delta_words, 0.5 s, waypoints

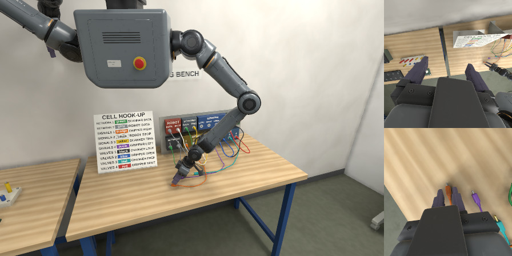R -93 672 896, -52 85 6, 11 0 99, 23. L -681 30 1105, 2 99 10, 100 -2 0, 94. Base. Camera 714, 0 38 93, 100 0 0

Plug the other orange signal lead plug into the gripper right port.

R down 26 close 23 L right 0 B500500500
